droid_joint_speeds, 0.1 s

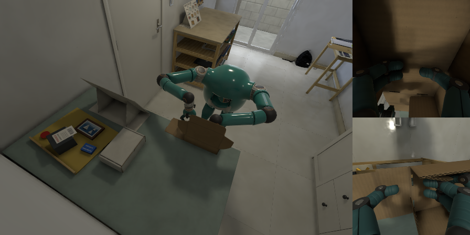R joints 112 66 -60 107 -78 90 157, 501 -115 885, 1 20 -98, -1 98 20, 45, tips 0 -32 129, 12 29 131, -12 31 130. L joints 135 45 -95 84 -63 71 64, 546 -8 854, -4 -20 -98, 100 3 -5, 30, tips 0 24 129, 12 -23 130, -12 -23 131. Torso joints 326. Base. Camera 1229 69 1794, -61 -25 -75, -45 89 7

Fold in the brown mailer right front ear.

[0.00, 0.00, 0.00, 0.00, 0.00, 0.00, 0.00, 0.64, 0.000, 0.000, 0.000, 0.000, 0.000, 0.000, 0.000, 0.000, 0.000, 0.00, 0.00, 0.00, 0.00, 0.00, 0.00, 0.00, 0.71, 0.000, 0.000, 0.000, 0.000, -0.014, 0.008, 0.000, 0.000, 0.000, 0.000, 0.000, 0.000, 0.00]
